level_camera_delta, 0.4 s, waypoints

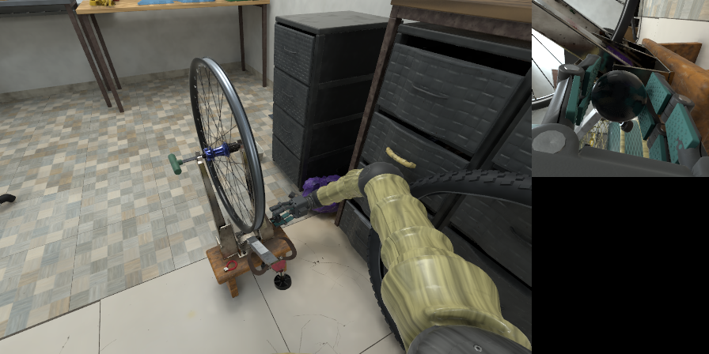R 43 817 715, -88 1 -47, 8 99 -14, 53. Base. Head -25 40. Camera 1032, 0 64 77, 100 0 0

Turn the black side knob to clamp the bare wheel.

R499497499410499451490 B500500500 E499500
